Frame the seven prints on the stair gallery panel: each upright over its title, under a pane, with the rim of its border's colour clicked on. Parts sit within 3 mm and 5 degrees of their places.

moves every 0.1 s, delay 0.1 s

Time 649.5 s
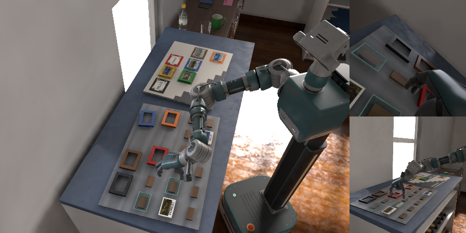C548 R502765401500600500403500524076t515501624i524592625m506593625r490540567l478539560e539722474

R496502449
R496507457
R497511468499499501500e511494466
R499513483e506495482
R499511495e501495493
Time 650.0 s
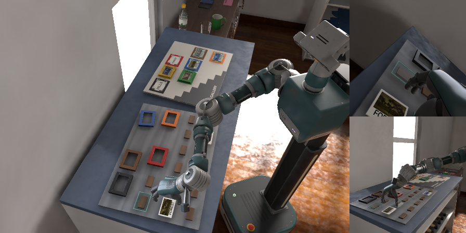C548 R500769378500600500403500523076t515501624i524592625m506593625r490540567l478539560e544719453

R500507501e500499499
hold
R502500500500500500500
hold
R501500500t500502500i500497500m500497500
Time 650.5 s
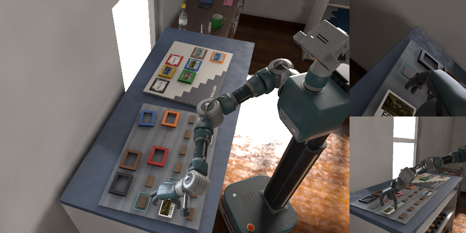C548 R500771377500600500403500523076t515501624i524592625m506593625r490540567l478539560e544719453

R501503500t500504500i500494500m500495500
R501508500t500504500m500495500e500498498
R501510500t500504500i500494500m500495500e500498498
R501509501t500504500i500494500m500495500e500499498
R501508500t500504500i500495500m500495500
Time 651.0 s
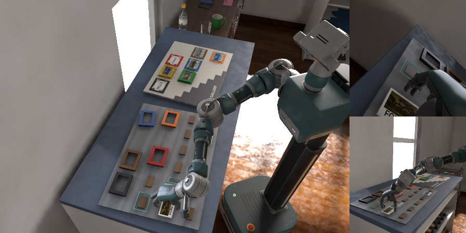C548 R500775377500600500403500523064t515506624i524585625m506586625r490540567l478539560e544719453

R501505500t500504500i500495500m500495500
Rt500504500i500495500m500495500
Rt500504500i500495500m500495500
Rt500504500i500495500m500495500
Rt500499500i499500500m500495500
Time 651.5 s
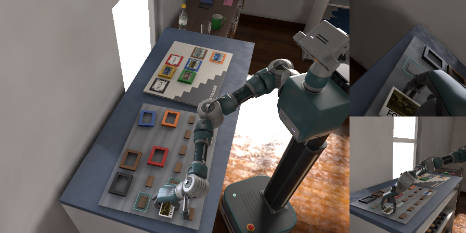C548 R500777377500600500403500523052t515511624i524578625m506579625r490540567l478539560e544719453

R501500500t500501500i499500500m500499500
Rt500507499i500497499m500498499r500500499l501500499
Rt501514499i500494500m500496499r500500497l501500497
Rt501516498i500493499m500494498
Ri499493499r500500497l501500497
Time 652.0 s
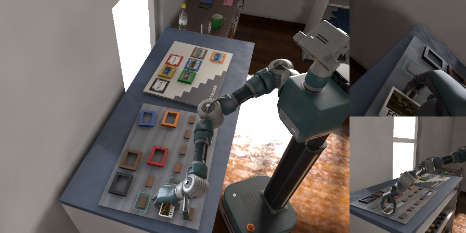C548 R500777377500600500403500523050t515512624i524577625m506577625r490540564l479539558e544719453

Rt501516498i499491498m500492498r500500497l501500497
Ri499491499r500500497
Rr500500497l500500498
R501499501r500500497l500500498
R501499502
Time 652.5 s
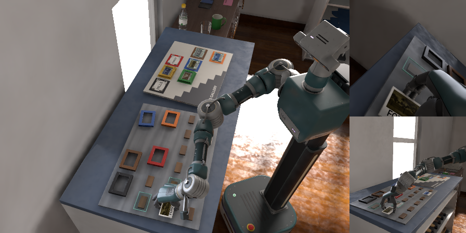C548 R500777377500600500403500523049t515513624i524576625m507577625r490540560l479539554e544719453

Rr500501497l500501498
hold
hold
R501495500
R501489501r499501499l500501499
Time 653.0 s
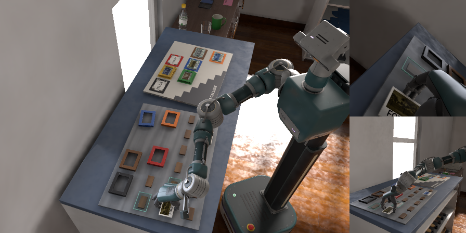C548 R500776378500600500403500523049t515513624i524576625m507577625r491541557l479540552e544719453

R501480508
R502475518
R502478534r500502499
R502484547500501499500e484496546
R501491554e486497552
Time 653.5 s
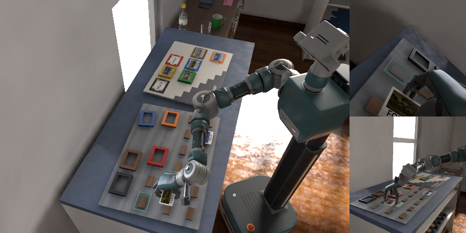C548 R500766391500600500403500524049t515513624i524576625m507577625r490543556l478541551e538716468

R502496556501501499500e491500554
R502499556e495500554
R502500556501501499500
R502500556
R502500556500501499500
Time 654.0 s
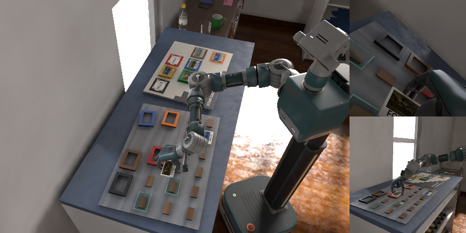C548 R501765422501600501403501525049t515513624i524576625m507577625r490543556l478541551e536716498

R502500555500501499500e510497554
R502500555501501499500e512492551
R502500555
R502499555501501499500
R502499556
